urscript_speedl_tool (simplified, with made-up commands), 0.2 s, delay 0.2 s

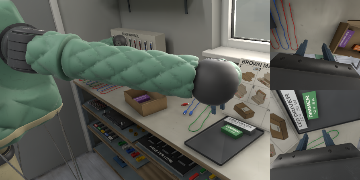R 313 599 1003, 0 100 0, -83 0 -55, 49. L -145 547 1538, 0 100 0, 44 0 -90, 50. Base. Camera 699, -6 41 91, 99 13 0

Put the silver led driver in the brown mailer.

right: speedl(in_tool([0.122, -0.081, 0.006, 0.00, 0.00, 0.00]), a=5)
right: rq_move(142)
left: speedl(in_tool([0.001, 0.002, 0.000, 0.00, 0.00, 0.00]), a=5)
left: rq_move(138)
set_base([0.000, 0.000, 0.00])
